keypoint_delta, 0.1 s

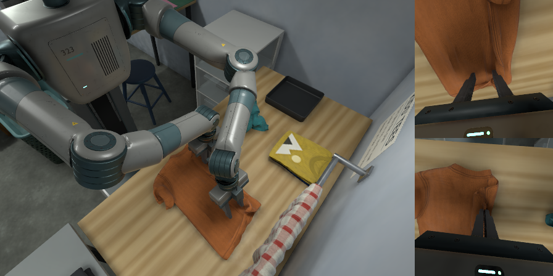R -9 801 455, -1 100 0, 73 1 68, 4. L 94 796 252, 20 97 -17, 73 -2 69, 49. Base. Camera 1608, 0 82 57, 100 0 0

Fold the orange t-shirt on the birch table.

R499501501497500496504501502 L500500500 B500500500
